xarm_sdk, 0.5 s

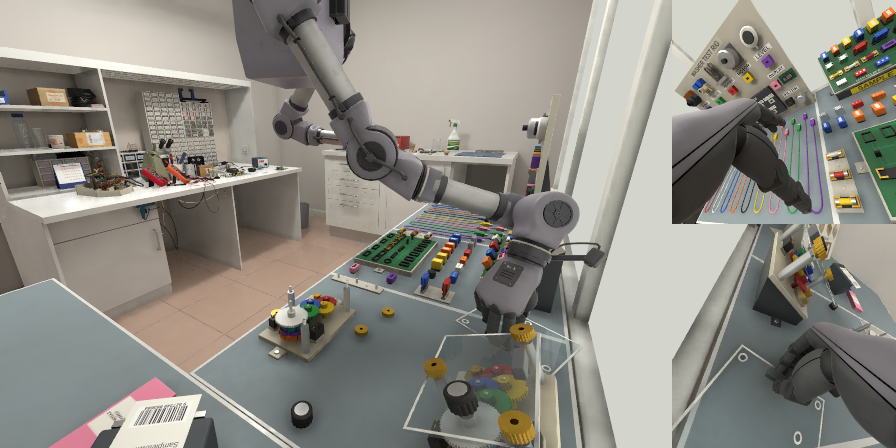R 467 -298 34, 10 10 -99, -68 -72 -14, 6, tips 15 35 124, 21 57 125, 5 57 125, -12 42 57, -28 39 51. L 290 320 190, 24 0 -97, -97 0 -24, 96, tips 15 12 123, 26 -105 124, 5 -106 125, -16 -106 122, -40 -102 103. Base. Camera 278 -788 391, -22 92 -31, 97 23 -1
right.set_servo_cartesian([466.8, -297.8, 34.4, -171.9, 0.1, -43.3])
right.set_gripper_position(57)
right.move_thumb(14.6, 35.3, 124.1)
right.move_index(21.3, 56.7, 125.0)
right.move_middle(5.0, 56.8, 124.9)
right.move_ring(-11.7, 41.9, 56.6)
right.move_little(-27.6, 39.3, 51.1)
left.set_servo_cartesian([289.9, 319.9, 189.6, -166.1, 0.1, -90.2])
left.set_gripper_position(850)
left.move_thumb(15.0, 12.0, 123.1)
left.move_index(25.9, -105.4, 124.4)
left.move_middle(5.0, -106.2, 125.3)
left.move_ring(-16.1, -106.3, 121.7)
left.move_little(-39.7, -102.0, 103.2)
base.move(0.0, 0.0, 0.0)

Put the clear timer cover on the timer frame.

right.set_servo_cartesian([414.3, -313.6, 53.2, -171.9, 0.2, -24.5])
right.set_gripper_position(0)
right.move_thumb(18.0, 62.4, 112.3)
right.move_index(20.3, 43.6, 119.8)
right.move_middle(5.0, 44.9, 119.0)
right.move_ring(-11.7, 42.8, 55.7)
right.move_little(-27.3, 39.3, 50.9)
left.set_servo_cartesian([289.5, 319.9, 189.5, -166.1, 0.1, -90.2])
base.move(0.0, 0.1, 0.0)
